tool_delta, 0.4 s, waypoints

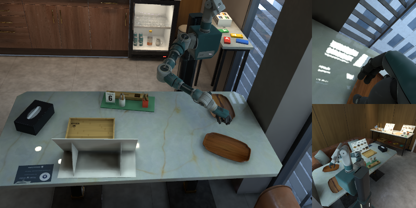R 544 1199 1312, 26 96 -6, 94 -27 -22, 27, tips 15 26 125, 23 68 125, 6 68 125, -10 40 66, -22 39 59. Base. Camera 2065, 6 64 77, 100 -9 0

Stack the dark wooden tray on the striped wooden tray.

R491514517500486550499t500500500i500500500m500500500r500500500l500500500 B500500500
